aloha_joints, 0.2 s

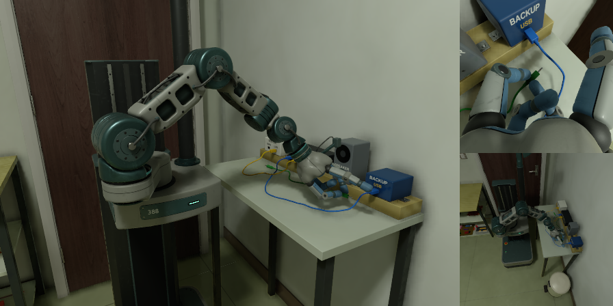R joints 26 -123 49 88 30 11 165, 305 498 41, 43 51 -75, 23 -86 -45, 2, tips 0 -27 156, 118 0 143, 0 -6 144, 24 0 98. Torso joints 553. Base. Camera 893 -165 421, -85 44 -28, 46 89 -1
[0.460, -2.150, 0.847, 1.533, 0.517, 0.185, 2.888, 0.01, 0.000, -0.027, 0.156, 0.118, 0.000, 0.143, 0.000, -0.006, 0.144, 0.024, 0.000, 0.098, 0.553, 0.000, 0.000, 0.000]

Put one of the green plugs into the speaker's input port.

[0.459, -2.150, 0.846, 1.533, 0.518, 0.188, 2.888, 0.00, 0.000, -0.011, 0.148, 0.118, 0.000, 0.143, 0.000, -0.020, 0.132, 0.024, 0.000, 0.098, 0.553, 0.000, 0.000, 0.000]
